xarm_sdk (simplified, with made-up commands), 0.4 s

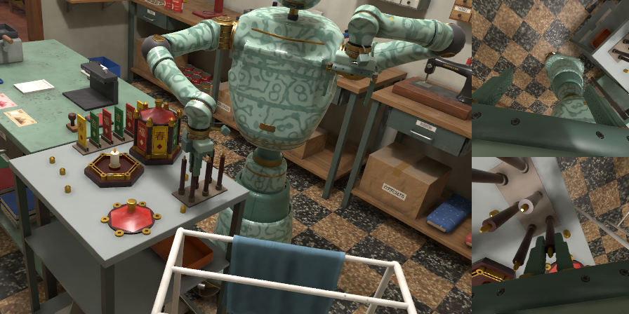R 509 -139 123, 0 1 -100, 64 77 1, 15. L 354 239 408, 0 0 -100, 0 -100 0, 110. Base. Camera 1612 238 852, -85 -20 -50, -30 95 13
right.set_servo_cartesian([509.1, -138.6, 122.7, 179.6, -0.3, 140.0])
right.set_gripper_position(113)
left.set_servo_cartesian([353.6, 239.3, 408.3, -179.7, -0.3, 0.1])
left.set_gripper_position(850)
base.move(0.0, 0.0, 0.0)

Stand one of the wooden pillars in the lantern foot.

right.set_servo_cartesian([511.7, -152.2, 167.8, 179.5, -0.3, 140.0])
right.set_gripper_position(2)
left.set_servo_cartesian([353.4, 239.4, 408.4, -179.7, -0.3, 0.1])
base.move(-0.1, -0.2, 0.0)
